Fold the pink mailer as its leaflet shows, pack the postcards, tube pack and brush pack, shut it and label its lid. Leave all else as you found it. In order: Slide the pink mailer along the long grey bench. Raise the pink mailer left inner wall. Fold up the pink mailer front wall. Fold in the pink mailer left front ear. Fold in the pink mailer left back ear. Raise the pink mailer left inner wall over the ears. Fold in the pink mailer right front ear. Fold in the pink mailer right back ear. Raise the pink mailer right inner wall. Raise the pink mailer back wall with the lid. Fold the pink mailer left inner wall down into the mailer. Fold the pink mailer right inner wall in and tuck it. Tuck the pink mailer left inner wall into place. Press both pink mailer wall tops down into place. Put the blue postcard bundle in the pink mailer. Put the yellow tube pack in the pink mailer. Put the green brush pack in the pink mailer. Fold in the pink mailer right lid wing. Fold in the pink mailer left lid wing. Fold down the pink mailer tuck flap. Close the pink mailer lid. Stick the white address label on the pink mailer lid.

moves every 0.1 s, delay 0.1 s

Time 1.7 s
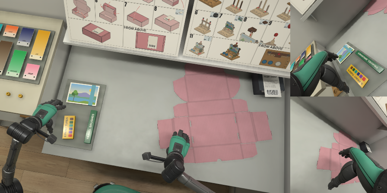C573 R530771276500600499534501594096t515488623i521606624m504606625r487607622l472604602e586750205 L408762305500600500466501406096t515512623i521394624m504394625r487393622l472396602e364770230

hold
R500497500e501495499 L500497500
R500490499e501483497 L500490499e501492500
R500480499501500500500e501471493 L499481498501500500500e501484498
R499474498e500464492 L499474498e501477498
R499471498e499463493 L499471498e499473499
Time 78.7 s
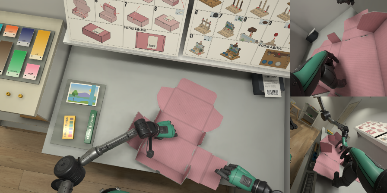C573 R582782247464591521421458545030t516516607i516578608m506543574r490541566l478539559e596751151 L526799291502600500401502488042t515493624i515417625m507457573r490459565l479461558e427760251

R501542501497500497500
R498544504498500496500
R488527509500500500500
R480504512502500503500
R480487512500500500500e501497503
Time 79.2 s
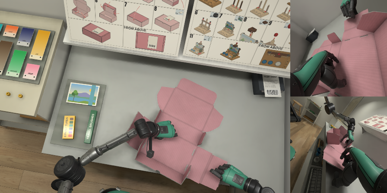C573 R580799248466592519420461546030t516516607i516578608m506543574r490541566l478539559e592757153 L526799291502600500401502488042t515493624i515417625m507457573r490459565l479461558e427760251

R484483510497500495500
R487485509494500489500
R486491509491500485500
R486495509489500481500
R487497508488500480500t499499500i500498499
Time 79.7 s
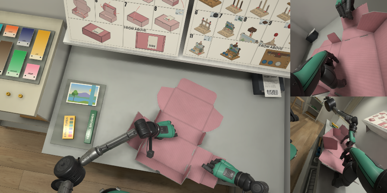C573 R572792252478597512416475548030t516516607i516578608m506543574r490541566l478539559e594753156 L526799291502600500401502488042t515493624i515417625m507457573r490459565l479461558e427760251

R494498505491501485500t500499500i501492500
R501499501495501491500t500502500i500498500
R505501498498500495500t501510498i501494498m500500498r500500499l501500499
R506500498498499496500t501519496i502488495m500500497r500500497l501500497
R506501498497500496500t502523494i503482492m500500497
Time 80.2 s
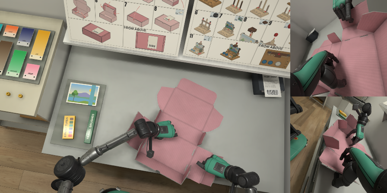C573 R570791253501600500413501550026t516518607i517573607m506543574r490541565l479539559e595750162 L526799291502600500401502488042t515493624i515417625m507457573r490459565l479461558e427760251

R505501499497500496500t502515496i502489496m500500497r500500497l501500497
R503501499t502512495i501492498m500500497r499500497l501500498
Rt502510496i500495500m500500497l500500498
Rt503514494i502490498m500500497r500500497l500500498
Rt504517492i502490497m500500497r500501497l500500498
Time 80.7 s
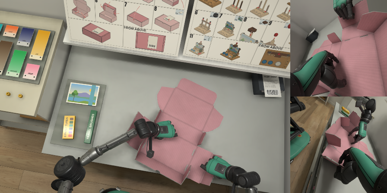C573 R572791251506600496413507549000t517536603i520555601m506543569r490541562l479539555e595749162 L526799291502600500401502488042t515493624i515417625m507457573r490459565l479461558e427760251

Rt504519490i501490497m500500497l500501498
Rt503520488i500488494m500500497r500501497l500501498
Rt503521487i502487494m500500497
Rt504521486i503487493m500501497r500501498l500501499
Ri503487492r500500498l500501499
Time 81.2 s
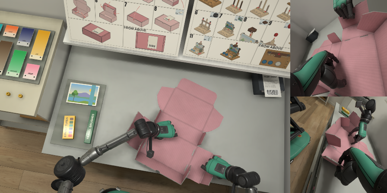C573 R572791251506600496413507549000t517537606i520552603m506544565r490543558l479540552e595749162 L526799291502600500401502488042t515493624i515417625m507457573r490459565l479461558e427760251

Rt504521485l500501499
R500500502499501499500
R497500504496501493500
R492497506492500487500
R485490509488500480500
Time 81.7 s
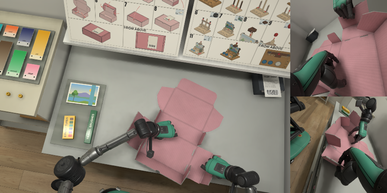C573 R572791251509599494414511549000t517537606i520552604m506546563r490543556l478541551e595749164 L526799291502600500401502488042t514493624i515417625m507457573r490459565l479461558e427760251

R480483512486500475500
R472478516485500473500
R467476519486501475500
R462479521489501480500e470480555
R461486521492500486500e471477546
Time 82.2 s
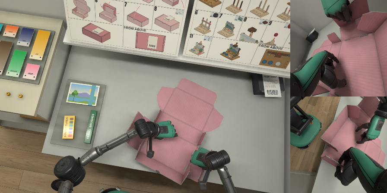C573 R564783255544586475425551542000t517536606i520551604m507546563r490543556l478541551e587743187 L526799291502600501401502488042t514494624i515417625m507457573r490459565l479461558e427760251

R467494518495500492500e476484532
R475500514t502517489i502491493m500499500e482493520
R487503508t501506497i501497498
Rt500499500i500501500m500500501
Ri499502500
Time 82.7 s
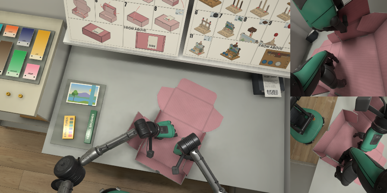C573 R548777264559574467436568536000t517535607i520550604m507547563r490543556l478541551e576736202 L526799291502600500401502488042t515493624i515417625m507457573r490459565l479461558e427760251

Rt500499500i499503501
R500503501t500498499i499503500m500499500
Rt501496500i499507501m500499501r500499502l500499501
Ri499507502m500497505l500499503
Rt501498499i499506503m500497509r500498506l501498506
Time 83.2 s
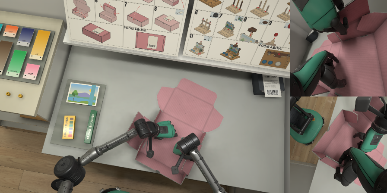C573 R548777264558574467436567537005t516531607i519555604m507547564r490543557l478541551e576736202 L526799291502600500401502488042t515493624i515417625m507457573r490459565l479461558e427760251

Rm500498506r500499504
R500499502501500501500t501497498i499505501
R498489503504500507500t500491499i499510501m500500502r500500502l500500502
R496479505508500514500t499485500i498514500
R495474505509500518500t497485500i498513500m500500502r500500502l500500502
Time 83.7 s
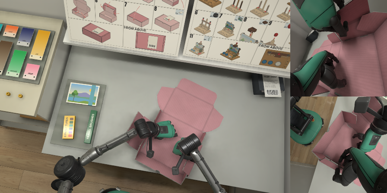C573 R548776264555577469433564538014t518525606i518565608m507544572r490541562l479539557e577736201 L526799291502600500401502488042t515493624i515417625m507457573r490459565l479461558e427760251

R495476505509500517500t498488499r500500502
R497485504506500511500t499497499r500500502l501500502
Rt501502499
Rt501504499r500499501
R501501502
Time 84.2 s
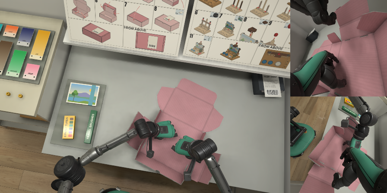C573 R545767266537591479421542545032t516514607i516578608m507544574r490541565l479539560e582737197 L526799291502600500401502488042t515493624i515417625m507457573r490459565l479461558e427760251

hold
Rt500498504i499503506
Rt503491512i498511514
Rt500482516i499521515
Rt497477511i501522508
Rt499483504
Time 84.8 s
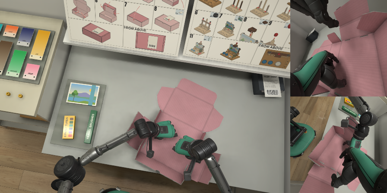C573 R545767266537591479421542545047t518506619i514592622m507544574r490540566l479539560e582737197 L526799291502600500401502488042t515493624i515417625m507457573r490459565l479461558e427760251

Rt499490500
Ri500501500
hold
hold
hold
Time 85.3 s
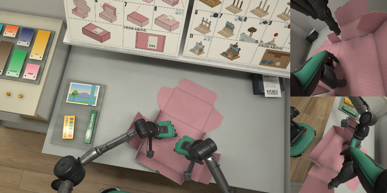C573 R545767266537591479421542545072t515488623i515606624m507544574r490540566l479539560e582737197 L526799291502600500401502488042t515493624i515417625m507457573r490459565l479461558e427760251

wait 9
R505500506501500501500t500508502i500491502
R510499511504500502500t500514502i500485502
R516499515506499503500t500515501i500484501
R519499517507499504500t500510500i500489500
R521498519507499504500t500508500i500489500
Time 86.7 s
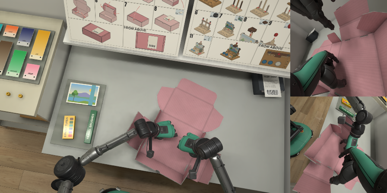C573 R549766270534593485420537547049t515503625i515589626m507544574r490540566l479539560e582737196 L526799291502600500401502488042t515493624i515417625m507457573r490459565l479461558e427760251

R521498520508500504500t500510500i500488500 L498511500
R520498520508500504500t500510500i500489500 L497502498
R520498519508499504500t500509500i500490500 L498493495499499502500
R520498518508499503500t500508500i500494500 L503488484500493501500
R519499517508499503500t500509500i500496500 L509487473500488501500t500502501i500498500m500500501r500500501l500500501
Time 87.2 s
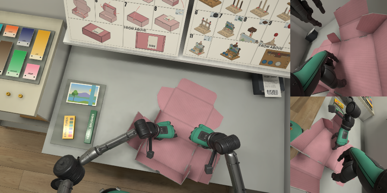C573 R559765281527596498417524550027t515516625i515572626m507544574r490540566l479539560e584737195 L525798289500600499401500486044t515493624i515413626m507457573r490459565l479461558e426760252

R518503516508499503500t500508498i501488497r500500499l500500499 L511494465500485500500
R517508515507499503500t500501500i500499500r499500500 L512500466500485500500
R513517512506500503500t500501500 L510511474500489501500t501500500
R508523508504500502500r500500501 L507518484500493501500
R504526503t500501500 L503520492
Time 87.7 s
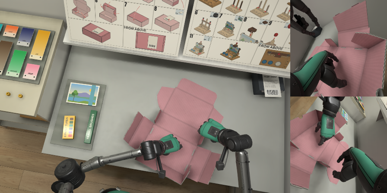C573 R567770289522597510416513552018t515523625i515569625m507544574r490540566l479539559e583738194 L531798274500600500407500464046t515495625i515411626m507457574r490459566l479461559e426764248

R500525501 L500516497500499500500
R500522500l500500501 L498517499
R501518501
R501510502 Li502499500
Li502498500
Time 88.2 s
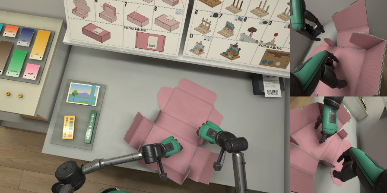C573 R568780289522597511416513552018t515524625i515570626m507544574r490540566l479539560e583743193 L532799273501600501407501462046t514496624i514413625m507457574r490459566l479461559e427766247

hold
R501501501 Lt501499500i502498500
Li502497500
Lt502499500
hold
R502501502 Li503497501
Lt502498501
hold
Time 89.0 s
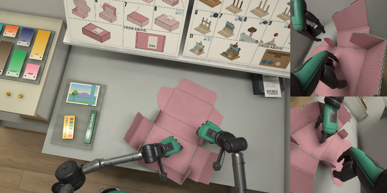C573 R568780289522597511416513552018t515524625i515570626m507544574r490540566l479539560e583743193 L531799273501600501407501462047t515496624i515412625m507457574r490459566l479461559e427766247

hold
hold
R501513503t500506500i500494500e500501499 L499518498t501498500
R502524504
R502526504t500505500i500494500
R502519503t500503499i500496499 Li502496500
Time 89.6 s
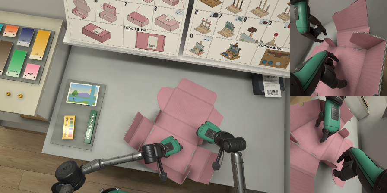C573 R568785289522597511416513552012t515528625i515565626m507544574r490540566l479539560e582744193 L531799273502600501408502462046t515495624i515412625m507457574r490459566l479461559e427766247

R502511502t501511497i502488497m500500498r500501498l500500498
Rt500501499i500497499m500500501r500500499l500500499
Rt500506498i501493498m500500499r500500498l500500499
Rt499496502i499503502m500500501r500500501l500500501
Rt499499502i499501502
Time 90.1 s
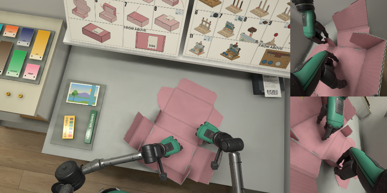C573 R568790290522597511415513552001t516534623i516557624m507544574r490540565l478539559e581746193 L531799273502600501408502462046t515495624i515412625m507457574r490459566l479461559e427766247

R501501502t500500502i500500502
Rt500505500i501495500 Lt502497501
Rt500506500i501493500l501500500
Rt500506500 Lt503497501i502495500
Rt500502500i500498500
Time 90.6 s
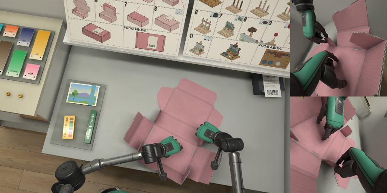C573 R568789290522597511416513552000t515536625i516555626m507544574r490540566l478539560e581746193 L531799273501600501408502462046t515495624i515412625m507457574r490459566l479461559e427766247

Rt502516493i503484493m500500499r500500498l500500499
Rt504530485i506469483m500500497r500500497l500500497
Rt505538477i508462474r500500497
Rm500500497r500500497l501500497
Rt505538478i508462475m500500497r500500497
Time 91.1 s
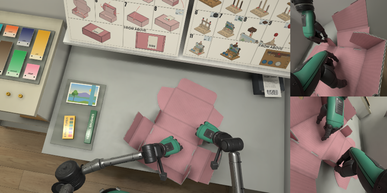C573 R568790290522597511415513552000t515540624i517551625m507544571r490540563l479539557e581746193 L531799273501600501408501462046t515495624i515412625m507457574r490459566l479461559e427766247

R500498498502500499500t506538478i508463475m500500497r500500497l501501498
R497494494503500498500m500500497r500500497l500500498
R494492489505500497500
R492491485506500497500m500500497r500501497l500500498
R490492482506500496500
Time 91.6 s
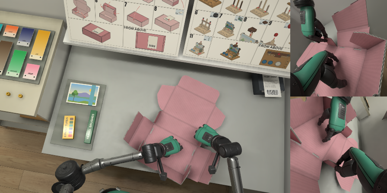C573 R566788288524596516416512553000t515540624i517551625m507544567r490540559l479539554e584747188 L531799273501600501407501462046t515495624i515412625m507457574r490459566l479461559e427766247

R488493481506500497500m500500497l500501498 Li501494500
R487495481505500498500 Li500494500
R486498480503499499500m500501498r499501499l500501499
R487502481501499499500 Li499494500
R487505482
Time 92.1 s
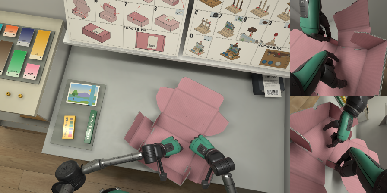C573 R561785278530592526417511554000t515540624i517551625m507544563r490541557l478541551e590750176 L532799273502600500407502463046t516496624i517412626m507457574r490459566l479461559e427766247

R489506485r500502499l500501499 Li499493499
R491506489 Li499493499
R495504494 Lt503496500i498493499
hold
hold
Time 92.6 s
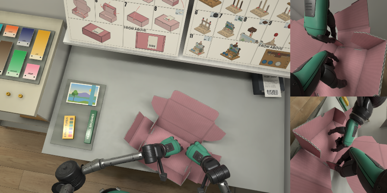C573 R557787272530591527417512554000t515540624i517551625m507545563r490543556l478542550e592751171 L532799273502600500407502463046t515495624i516412626m507457574r490459566l479461559e427766247

hold
R497505495499501501500 Li498493499
R495509490499502501500
R494512488
R495514489 L498518501t503496501
R496515493
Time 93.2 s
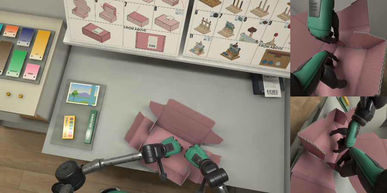C573 R556788269530591527418511556000t515540624i517551625m507545563r490543556l478542550e592751168 L532799273501600500407501463047t515495624i515410625m507457574r490459566l479461559e427766247

R498515497 L498515501t503498501i499493499
R500513499 L497502500t503504501i499487499e496497502
R501510501 L497485500t503506501
L499460499t502508500i501498500
L497442499t498507500i501503501
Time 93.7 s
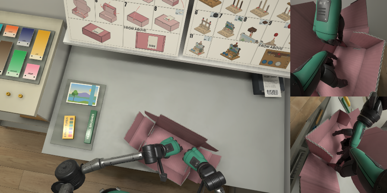C573 R555791267530592527418511556000t515540624i517551625m507545563r490543556l478542550e592752166 L531797272499600499407499463056t517498625i514397624m507457574r490459566l479461559e427764248

L486440500501499498500t497511499i501498500
L473447503502498496500t498511498i501495499
L457462508503496494500
L445475511503495492500
L438484512504495492500
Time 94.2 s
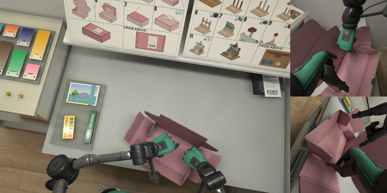C573 R555791267530592527417511555000t515540624i517551625m507545563r490543556l478542550e592752166 L520770273506600503409506459071t515511623i515395624m507457574r490459566l479461559e418758252

L436486512504495492500
L436487513504494491500
L438489514504495491500e426464462
L448497514503496493500e438456464
L458505515503497495500e454451469
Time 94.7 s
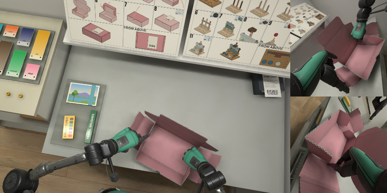C573 R555791267530592527417511555000t515540624i517551625m507545563r490543556l478542550e592752166 L488762279521597512416525452072t515513623i515395624m507457574r490459566l479461559e381748238

L464510516502497496500e462437473
L471519516503497496500e476418484
L477528514503496496500e491424493
L481533511503496497500e499460497
L491532505502497497500
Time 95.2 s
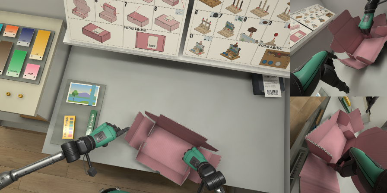C573 R555791267530592527418511556000t515540624i517551625m507545563r490543556l478542550e592752166 L470769286529594519421534448072t515513623i515395624m507457574r490459566l479461559e365715227

L500526501501498498500
L504513500
L502504501
hold
hold
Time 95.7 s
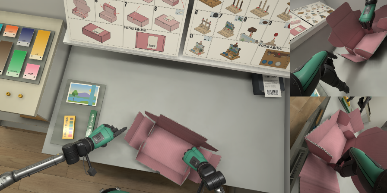C573 R555791267530592527418511556000t515540624i517551625m507545563r490543556l478542550e592752166 L469779287531593521424537447072t515513623i515395624m507457574r490459566l479461559e364717227

hold
hold
L502501502
hold
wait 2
R502513501 L508501497500498500500
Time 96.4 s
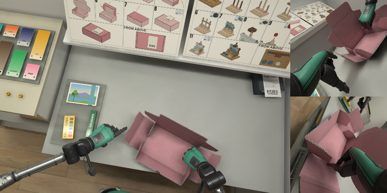C573 R555791267530592527418511556000t515540624i517551625m507545563r490543556l478542550e592752166 L469779287531593521424537447072t515513623i515395624m507457574r490459566l479461559e364718227

R502517501 L516501493501496499500
R502517500 L525501489501494499500
R502517501 L530501488501492499500
L533501487501491498500e518560501
L533502486501490499500e525559502
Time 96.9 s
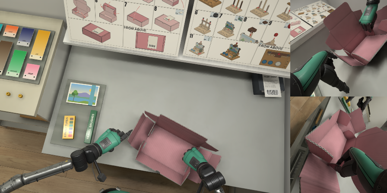C573 R554792267530591528418510556000t515540624i517550625m507545563r490543556l478542550e592753166 L477779283530592525429539441072t515513623i515395624m507457574r490459566l479461559e367734227

L533504484501489499500e532560500
L532506483501488499500
L531508483501487500500
L531509484500487501500
L526508487500489501500
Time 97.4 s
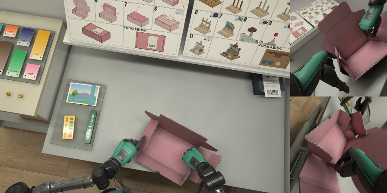C573 R554792267530591528418510556000t515539624i517550625m507545563r490543556l478542550e592753166 L493780274527590533444543429073t515513623i515394623m507457574r490459566l479461559e384764226

L520508491500492501500
L511506497499496501500
L505504500499499501500i503501501
hold
Li504501501
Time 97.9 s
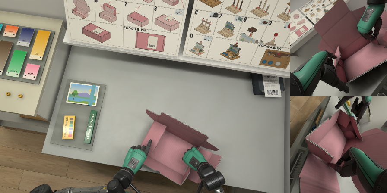C573 R554792267530591528418510556000t515539624i517550625m507545563r490543556l478542550e592753166 L501781270522590536454543422073t515513623i513394623m507457574r490459566l479461559e398776224

Lt500497501i503504502
L503504504500501500500t500492501i502509502
L503504505t500489501i501512502
L503504505501502500500t500493501i501512502
L502504504501502500500t500502500i501515501
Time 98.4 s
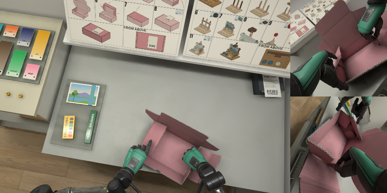C573 R554792267530591528418510556000t515539624i517550625m507545563r490543556l478542550e592753166 L501781270523590537455544422066t515507624i514397624m507457574r490459566l479461559e398776224

L502505504501501500500i502516501
L502505504501501500500i502516501
L502505504501501500500t500494501i502508502
L501505504501501500500t500482502i502517502m500500498r500500498l500500499
L501505504501501500500t501472501i503526499m500500497r500500497l500500497
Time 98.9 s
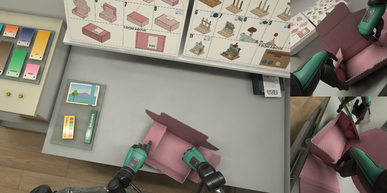C573 R554792267530591528418510556000t515539624i517550625m507545563r490543556l478542550e592753166 L502781271525588540455547424060t515507624i514407624m507457574r490459566l479461559e397776223

L501506504501501500500t501474500i503528498m500500497l501500497
L501506504501501500500t501479498i503525497m500500497r500500497
L502506504t501482495i502523495m500500497r500500497l501499498
L502507505500500500500t501485495i502521495m500500497l500500498
L501507505500500500500t500494498i501512498m500500497r500500497l500500498
